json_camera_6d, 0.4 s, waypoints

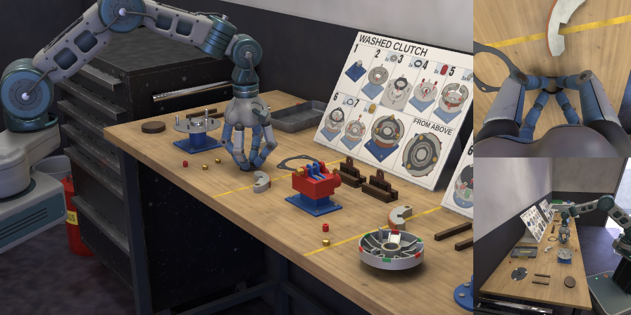R 30 5 1781, 5 93 35, -92 -10 39, 25, tips 0 -21 155, 23 0 156, 0 23 156, -23 0 156. Base. Camera 654, -5 -94 -35
{"arm": {"position": [0.030, 0.005, 1.781], "rotation": [-0.396, 0.343, -0.852, -0.917, -0.097, 0.387], "gripper": 0.025, "thumb": [0.000, -0.021, 0.155], "index": [0.023, 0.000, 0.156], "middle": [0.000, 0.023, 0.156], "ring": [-0.023, 0.000, 0.156]}, "base": [0.000, 0.000, 0.000]}

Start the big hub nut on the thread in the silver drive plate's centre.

{"arm": {"position": [0.029, 0.002, 1.781], "rotation": [-0.396, 0.341, -0.853, -0.917, -0.099, 0.386], "gripper": 0.010, "thumb": [0.000, -0.004, 0.145], "index": [-0.006, 0.000, 0.137], "middle": [0.000, -0.007, 0.137], "ring": [0.006, 0.000, 0.137]}, "base": [0.000, 0.000, 0.000]}
